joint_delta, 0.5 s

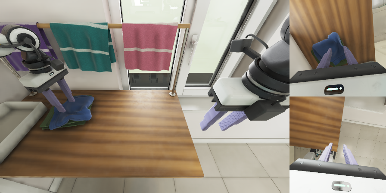R joints 121 57 -93 134 -71 93 -102, 334 -201 192, 17 0 -98, 0 -100 0, 46. L joints 114 56 -111 93 -77 89 -65, 482 338 126, 0 0 -100, -99 17 0, 50. Torso joints 271. Base. Head 0 42. Camera 154 0 467, 74 0 -67, 0 -100 0

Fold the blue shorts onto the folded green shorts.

L494536517485493503312500 B500500500 E499500
